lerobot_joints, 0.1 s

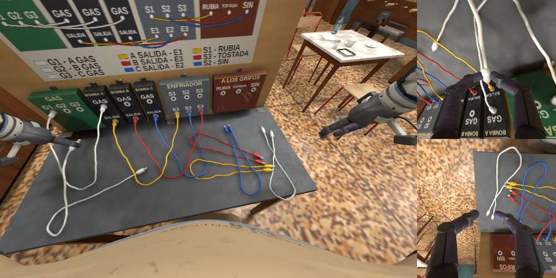R joints 141 61 -122 128 -79 16 53, 344 -365 241, 20 3 -98, -17 99 0, 27, tips 0 -22 146, 0 22 146. L joints 107 86 -99 116 -78 -1 19, 357 469 165, 32 -8 -94, 20 98 -1, 10, tips 0 13 145, 0 -13 145. Torso joints 527. Base. Head 0 54. Camera 91 1 567, 59 0 -81, 0 -100 0
{"right_j1.pos": 140.6, "right_j2.pos": 61.4, "right_j3.pos": -122.4, "right_j4.pos": 127.5, "right_j5.pos": -79.1, "right_j6.pos": 15.5, "right_j7.pos": 53.3, "right_grip.pos": 21, "right_thumb_x.pos": 0.0, "right_thumb_y.pos": -22.1, "right_thumb_z.pos": 145.9, "right_index_x.pos": 0.0, "right_index_y.pos": 21.5, "right_index_z.pos": 146.5, "left_j1.pos": 107.2, "left_j2.pos": 85.7, "left_j3.pos": -98.6, "left_j4.pos": 115.7, "left_j5.pos": -77.6, "left_j6.pos": -1.0, "left_j7.pos": 18.5, "left_grip.pos": 8, "left_thumb_x.pos": 0.0, "left_thumb_y.pos": 13.4, "left_thumb_z.pos": 144.9, "left_index_x.pos": 0.0, "left_index_y.pos": -12.8, "left_index_z.pos": 145.4, "t1.pos": 527.3, "forward.pos": 0.0, "left.pos": 0.0, "turn_left.pos": 0.0, "pan.pos": -0.1, "tilt.pos": 54.1}

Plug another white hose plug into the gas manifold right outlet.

{"right_j1.pos": 140.6, "right_j2.pos": 61.4, "right_j3.pos": -122.4, "right_j4.pos": 127.6, "right_j5.pos": -79.1, "right_j6.pos": 15.6, "right_j7.pos": 53.3, "right_grip.pos": 22, "right_thumb_x.pos": 0.0, "right_thumb_y.pos": -22.3, "right_thumb_z.pos": 146.0, "right_index_x.pos": 0.0, "right_index_y.pos": 21.8, "right_index_z.pos": 146.1, "left_j1.pos": 112.9, "left_j2.pos": 79.2, "left_j3.pos": -104.8, "left_j4.pos": 103.7, "left_j5.pos": -77.1, "left_j6.pos": -0.6, "left_j7.pos": 19.4, "left_grip.pos": 0, "left_thumb_x.pos": 0.0, "left_thumb_y.pos": -13.6, "left_thumb_z.pos": 129.9, "left_index_x.pos": 0.0, "left_index_y.pos": 26.2, "left_index_z.pos": 119.4, "t1.pos": 527.1, "forward.pos": 0.0, "left.pos": 0.0, "turn_left.pos": 0.0, "pan.pos": -0.1, "tilt.pos": 54.0}
